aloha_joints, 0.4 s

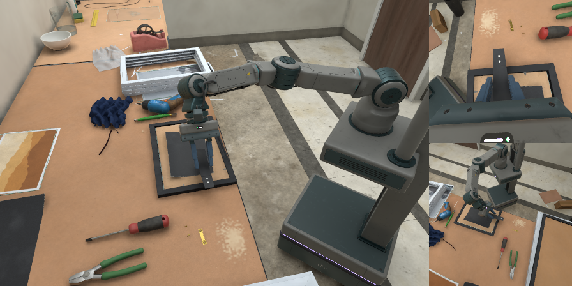R joints -30 81 92 42 128 -83 -66, 414 624 64, -44 40 -81, 67 74 0, 33. Torso joints 435. Camera 24 1135 703, 43 -62 -66, -82 -57 0
[-0.518, 1.416, 1.599, 0.726, 2.229, -1.442, -1.157, 0.30, 0.435]

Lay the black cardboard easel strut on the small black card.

[-0.451, 1.439, 1.603, 0.583, 2.234, -1.547, -1.316, 0.27, 0.435]
